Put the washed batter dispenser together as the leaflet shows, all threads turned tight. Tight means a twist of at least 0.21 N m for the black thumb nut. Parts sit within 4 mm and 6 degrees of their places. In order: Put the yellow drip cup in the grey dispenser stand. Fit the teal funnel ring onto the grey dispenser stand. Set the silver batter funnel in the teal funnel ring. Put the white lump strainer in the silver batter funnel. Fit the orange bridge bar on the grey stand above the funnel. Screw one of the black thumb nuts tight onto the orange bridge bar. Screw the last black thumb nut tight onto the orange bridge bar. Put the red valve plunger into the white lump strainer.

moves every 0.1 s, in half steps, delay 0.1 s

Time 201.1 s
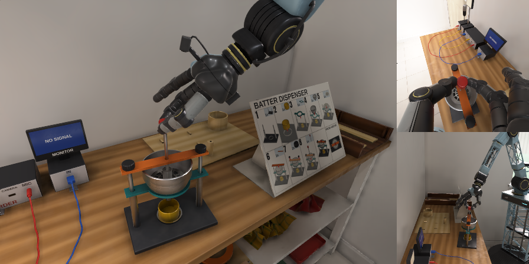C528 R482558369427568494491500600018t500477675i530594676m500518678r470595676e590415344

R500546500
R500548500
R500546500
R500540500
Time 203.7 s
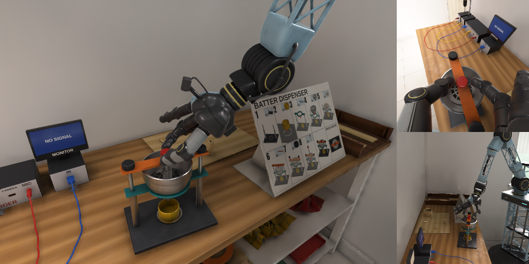C528 R482574369427568493491500600036t500469676i530619662m500528678r470621660e577423351

R513458500i500505496e544474485
R520444503i500505496r500502499e555468476
R526436501e563464467
R530426503
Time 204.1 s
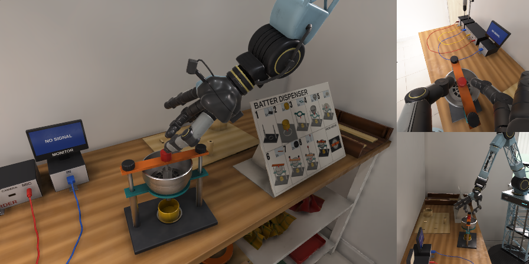C528 R486562369426567493491500600035t500469675i530624658m500528678r470625657e589415345

R532418503
R534416502
R532422503
R527434502502498499500
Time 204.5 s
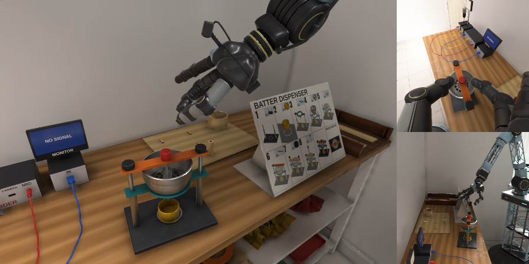C528 R493545369426567493491500600035t500469675i530625657m500528678r470625657e605408333

R520450503
R513466500
R507480500
R503490500
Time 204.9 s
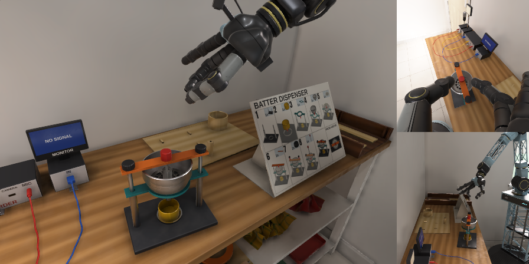C528 R496537370427568494491500600035t500469675i530625657m500528678r470625657e611406327

hold
hold
hold
hold
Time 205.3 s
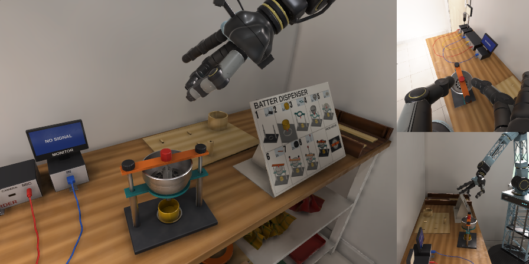C528 R497536370427568493491500600035t500469675i530625657m500528678r470625657e612405326

hold
hold
hold
hold
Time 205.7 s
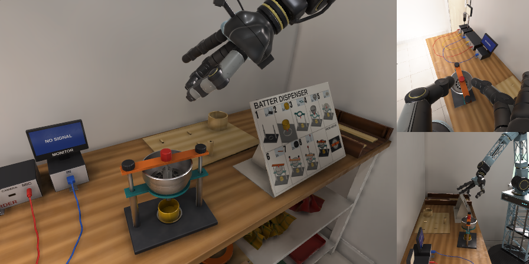C528 R497536370427568493491500600035t500469675i530625657m500528678r470625657e612405326

hold
hold
hold
hold
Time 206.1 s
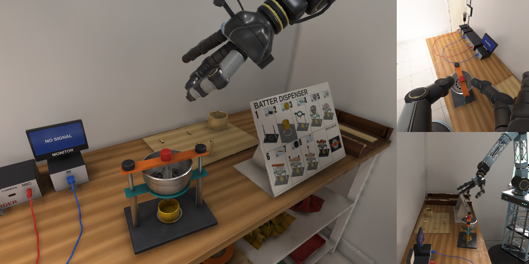C528 R497536370427568493491500600035t500469675i530625657m500528678r470625657e612405326

done
